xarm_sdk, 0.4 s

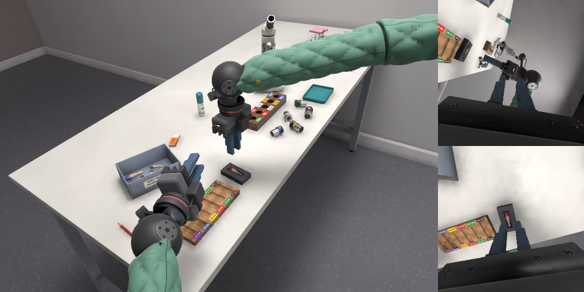R 990 -76 94, 0 0 -100, 6 -100 0, 18. L 935 104 184, 49 -87 -2, 21 10 97, 22. Camera 497 421 641, 59 -53 -61, -71 -70 -8
right.set_servo_cartesian([990.5, -75.6, 93.5, -180.0, -0.2, 3.5])
right.set_gripper_position(138)
left.set_servo_cartesian([935.1, 103.5, 183.9, 91.0, 13.3, 29.4])
left.set_gripper_position(173)

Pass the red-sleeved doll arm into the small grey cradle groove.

right.set_servo_cartesian([959.5, -105.9, 141.4, -179.9, 0.0, 3.5])
left.set_servo_cartesian([934.7, 103.0, 184.8, 91.1, 13.3, 29.4])
